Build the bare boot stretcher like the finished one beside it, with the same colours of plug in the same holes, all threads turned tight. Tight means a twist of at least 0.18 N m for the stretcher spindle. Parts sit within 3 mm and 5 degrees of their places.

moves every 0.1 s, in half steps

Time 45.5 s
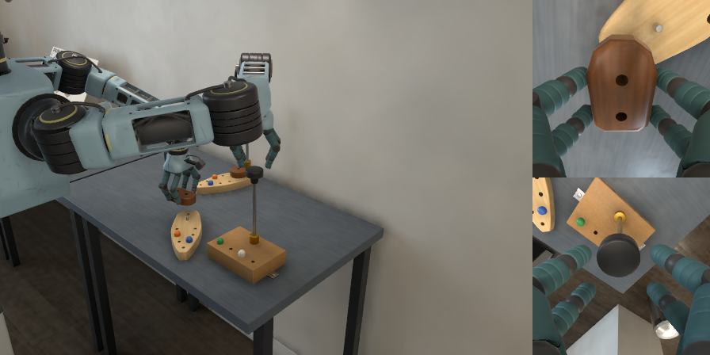C526 R495624525500600500600500495046t519469631i519531631m481531631r481468631e486570448 L441673571500600500443500418048t519532631i519468631m481470631r481531631e370587579

L507494476500544500500
L507494476500546500500
L507494476500544500500
L507494476500544500500
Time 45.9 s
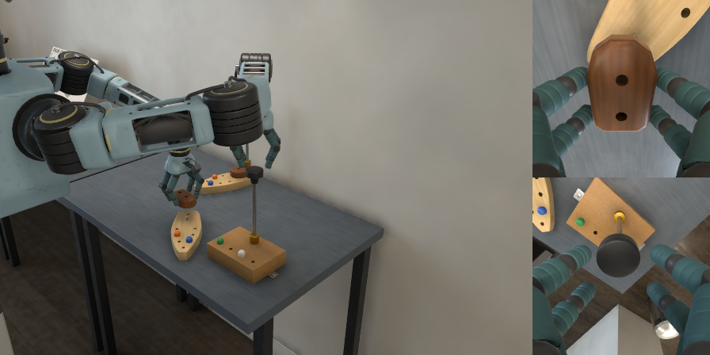C526 R495624525500600500600500495046t519469631i519531631m481531631r481468631e486570448 L443673567500600500423500437048t519532631i519468631m481470631r481531631e372587578

L507494476500544500500
L507494476500546500500
L507494476500546500500
L507494476499544499500
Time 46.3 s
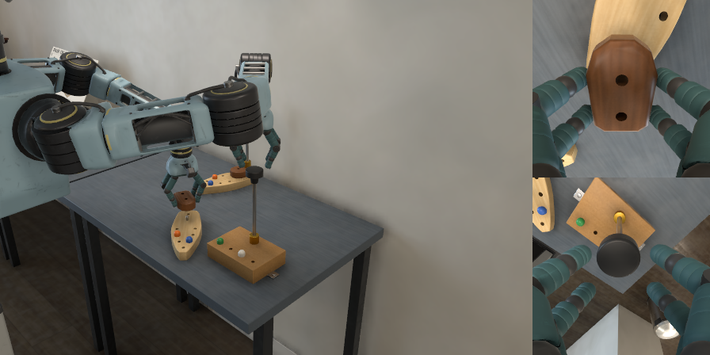C526 R495624525500600500600500495046t519469631i519531631m481531631r481468631e486570448 L444672563500600500408500461048t519532631i519468631m481470631r481531631e374587577

L507494476499544499500
L507500476500544500500
L506510477500542500500
L505524482500534500500
